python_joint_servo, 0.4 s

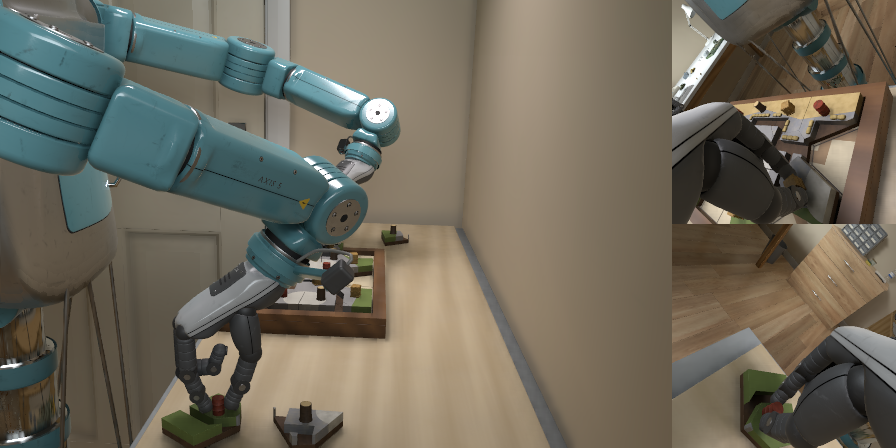R joints 77 53 -98 95 99 -99 -145, 341 -328 45, 0 0 -100, -99 -13 0, 2, tips 15 34 124, 16 58 126, 6 44 72. L joints 83 29 -100 59 126 -84 -113, 473 189 68, -1 -1 -100, 71 71 -2, 1, tips 15 -36 124, 16 -59 125, 6 -44 70. Torso joints 374. Base. Camera 421 -944 377, 5 97 -24, 100 -5 2
right.servo_j([1.339, 0.920, -1.718, 1.657, 1.720, -1.725, -2.522])
right.gripper.move(0.002)
right.move_thumb(0.015, 0.034, 0.124)
right.move_index(0.016, 0.058, 0.126)
right.move_middle(0.006, 0.044, 0.072)
left.servo_j([1.441, 0.509, -1.743, 1.022, 2.195, -1.465, -1.967])
left.gripper.move(0.001)
left.move_thumb(0.015, -0.036, 0.124)
left.move_index(0.016, -0.059, 0.125)
left.move_middle(0.006, -0.044, 0.070)
torso.move(0.374)
base.move(0.000, 0.000, 0.000)

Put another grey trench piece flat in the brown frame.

right.servo_j([1.406, 0.963, -1.672, 1.734, 1.775, -1.812, -2.476])
right.gripper.move(0.000)
right.move_thumb(0.015, 0.038, 0.123)
right.move_index(0.016, 0.054, 0.125)
right.move_middle(0.006, 0.044, 0.070)
left.servo_j([1.430, 0.503, -1.742, 1.010, 2.191, -1.462, -1.976])
left.gripper.move(0.000)
left.move_thumb(0.015, -0.040, 0.123)
left.move_index(0.016, -0.057, 0.124)
